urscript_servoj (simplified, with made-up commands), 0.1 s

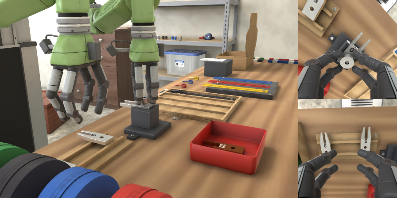R joints -5 -30 57 79 50 -135 -35, 410 -167 111, 0 0 -100, 0 100 0, 42, tips 19 -29 147, 18 29 147, -18 29 147, -18 -29 147. L joints -25 -2 24 86 127 138 100, 439 35 89, 0 0 -100, -61 79 0, 20, tips 19 18 146, 18 -18 146, -18 -18 147, -18 18 146. Torso joints 804. Base. Camera 779 -559 289, -46 84 -29, 88 48 -1
right: servoj([-0.0913, -0.5185, 1.0001, 1.3724, 0.8798, -2.3516, -0.6058])
right: rq_move(170)
right: set_thumb([0.019, -0.029, 0.147])
right: set_index([0.018, 0.029, 0.147])
right: set_middle([-0.018, 0.029, 0.147])
right: set_ring([-0.018, -0.029, 0.147])
left: servoj([-0.4288, -0.0294, 0.4124, 1.5063, 2.2145, 2.4147, 1.7374])
left: rq_move(215)
left: set_thumb([0.019, 0.018, 0.146])
left: set_index([0.018, -0.018, 0.146])
left: set_middle([-0.018, -0.018, 0.147])
left: set_ring([-0.018, 0.018, 0.146])
set_torso([0.804])
set_base([0.000, 0.000, 0.0000])

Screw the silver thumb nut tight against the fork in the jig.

right: servoj([-0.0910, -0.5196, 1.0006, 1.3731, 0.8807, -2.3517, -0.6058])
right: rq_move(169)
right: set_ring([-0.018, -0.030, 0.147])
left: servoj([-0.4270, 0.0027, 0.3419, 1.5591, 2.2022, 2.4374, 2.2704])
left: rq_move(216)
left: set_thumb([0.019, 0.017, 0.146])
left: set_index([0.018, -0.016, 0.146])
left: set_middle([-0.018, -0.017, 0.147])
left: set_ring([-0.018, 0.017, 0.146])
